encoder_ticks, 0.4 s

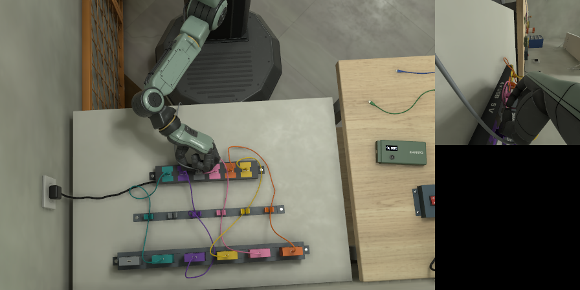R joints 31 7 99 58 -84 -128, 618 -97 890, 77 -1 -64, 6 100 6, 2, tips 22 40 128, 24 70 130, 8 52 83, -14 49 73. Torso joints 667. Base. Camera 819 -61 2269, -20 2 -98, 6 100 0
2399,2132,3179,2707,1094,595,2,22,40,128,24,70,130,8,52,83,-14,49,73,667,0,0,2048

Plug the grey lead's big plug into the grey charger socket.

2398,2132,3178,2708,1094,594,10,22,36,129,23,77,130,7,52,90,-14,49,79,667,0,0,2048
